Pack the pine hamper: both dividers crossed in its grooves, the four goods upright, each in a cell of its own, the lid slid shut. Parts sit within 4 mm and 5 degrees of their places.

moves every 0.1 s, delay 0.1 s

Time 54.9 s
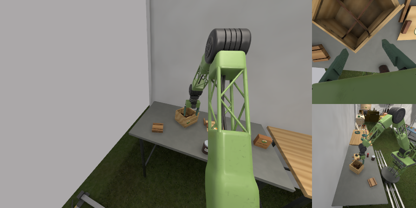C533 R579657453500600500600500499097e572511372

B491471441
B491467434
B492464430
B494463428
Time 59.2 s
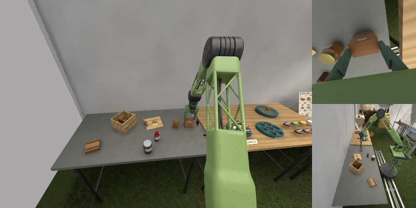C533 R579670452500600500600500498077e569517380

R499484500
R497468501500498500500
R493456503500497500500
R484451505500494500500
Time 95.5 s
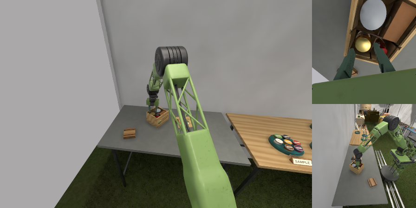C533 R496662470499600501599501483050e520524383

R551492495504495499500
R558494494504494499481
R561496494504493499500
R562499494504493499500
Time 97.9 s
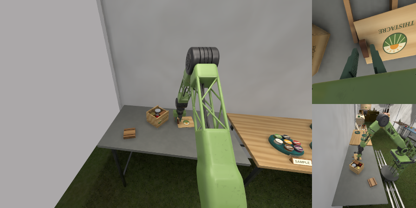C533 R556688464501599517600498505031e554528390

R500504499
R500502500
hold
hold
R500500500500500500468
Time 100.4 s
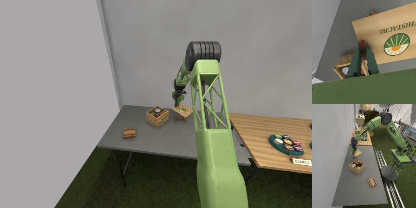C533 R552655487502599510557507418014e552524387

R495500530499537503500
R495500529499537503500
R496501529499537503500
R495501529499537502500
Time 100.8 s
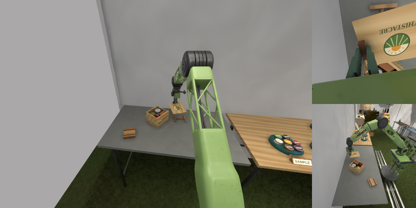C533 R550655500502600507503507400014e550535395

R496502530499537502500
R496503529499536502500
R496505527499534501500
R496506522499528500500
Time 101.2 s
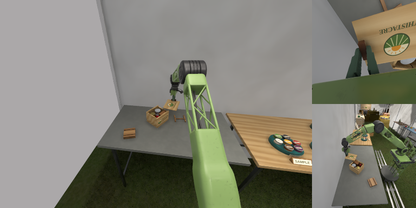C533 R548657513502600503451504413014e549548404

R497507517500522500500
R499507511500514501500
R500507506500508501500
R500505503
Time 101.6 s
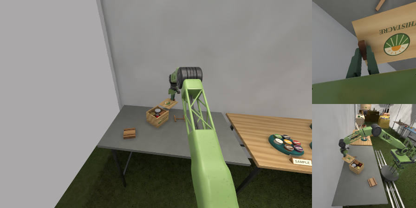C533 R548660518502600502432503427014e549555408

hold
hold
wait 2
R498503498
R497507497
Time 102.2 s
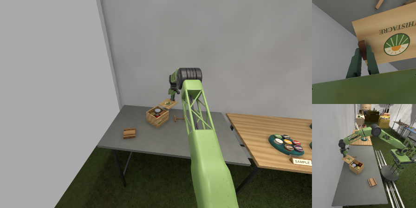C533 R548660518502600502431503427014e548556409

R497509497
R498509498
R499509498
R499508499
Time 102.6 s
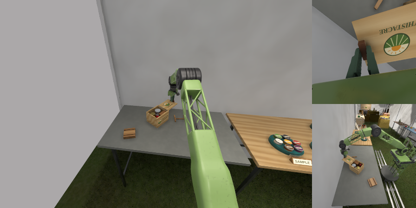C533 R547664517502600502431503427014e548556409

R498505498
R497502497
R495500495
R494500494
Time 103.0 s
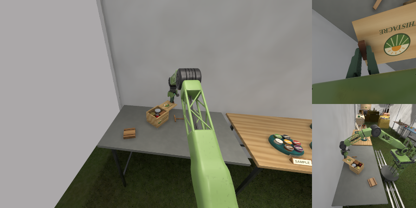C533 R546666516502600502431503427014e548556409

R495500495
hold
R499500499
hold
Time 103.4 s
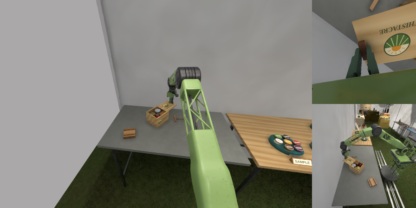C533 R544666514502600502431503427014e546554408

hold
hold
R495501494
R488501487500500500500
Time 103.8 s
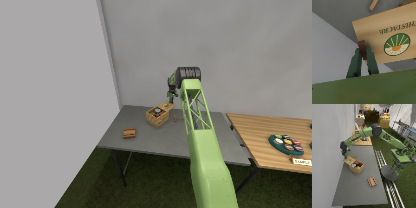C533 R543666513502600502431502427014e546553407

R479501478500500500500
R472502470
R469501466500500500500
R468500466499500500500
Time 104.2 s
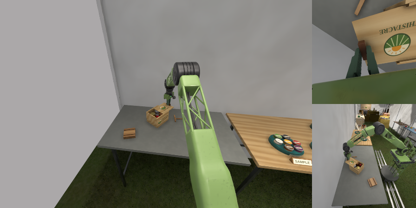C533 R532666501501600502431502427014e539544401

R472500471498500501500
R477500476
R484499483499500501500
R490499488499500501500
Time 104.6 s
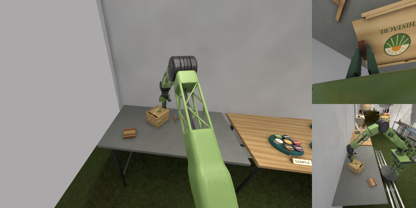C533 R522666491500600500431500427014e534537396

R493500492
R494499494499500501500
R496499496
hold
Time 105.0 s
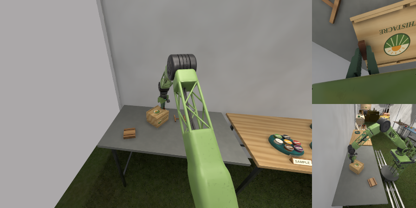C533 R519666488500600500431500427014e532536395

hold
R500500500500500500500
hold
hold
hold
R500500500
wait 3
R500500500500500500513
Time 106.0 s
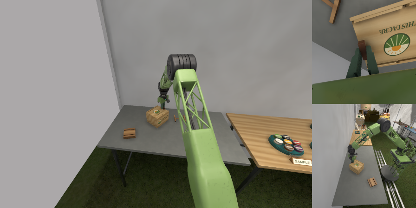C533 R519666488500600500431500427014e532536395

hold
hold
hold
R500498500
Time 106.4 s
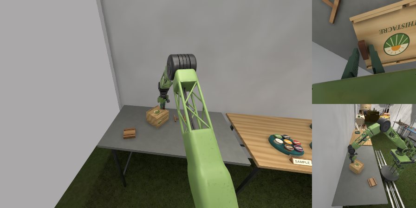C533 R519666488500600500431500427028e532536395

R500491499499500501500
R500481499499500501540
R499465501500500500540
R496454504500500500540
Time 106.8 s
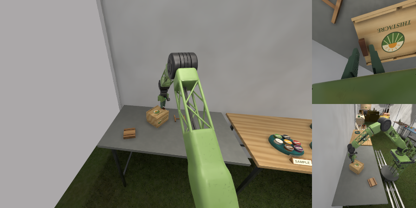C533 R519658488499600499431499427036e533532392

R494452505500500500540
R495461505500500499540
R496473504500500499540
R497484502
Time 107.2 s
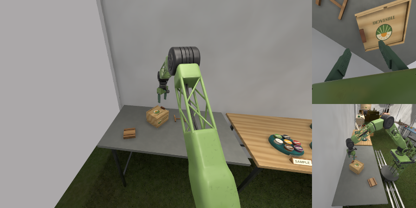C533 R517640490500600500431500427092e532527388

R499494501
hold
hold
hold
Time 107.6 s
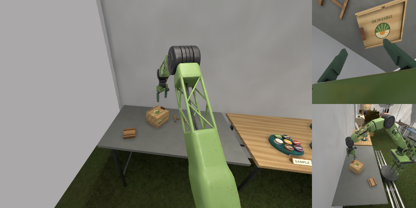C533 R516639490500600499431500427103e532526387

hold
hold
hold
hold
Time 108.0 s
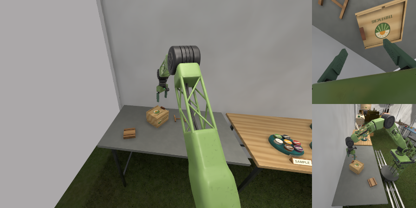C533 R516639490500600499431499427103e532526387

hold
hold
hold
hold
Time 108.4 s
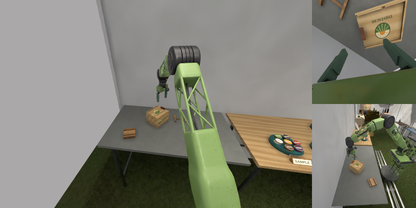C533 R516639490500600499431499427103e532526387

done
